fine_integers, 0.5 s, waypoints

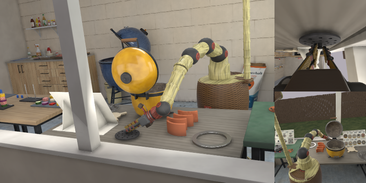R 901 -80 44, 36 -78 -51, 91 42 -1, 20. Base. Camera 1833 1170 671, -62 -74 -25, -75 66 -11
90119,-8041,4435,11731,18374,-6792,2045,0,0,0

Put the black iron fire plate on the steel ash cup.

85927,5232,4596,11739,18327,-6808,0,5,-5,0
